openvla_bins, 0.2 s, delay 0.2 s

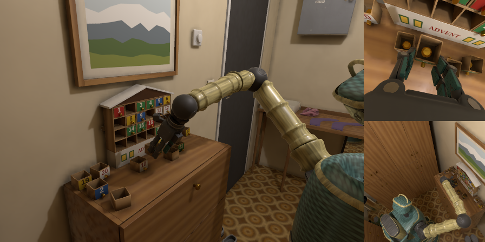R -91 113 878, -44 69 57, 62 -23 75, 49. Camera 468, 3 -95 -32

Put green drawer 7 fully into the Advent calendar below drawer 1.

110 108 104 134 132 138 84
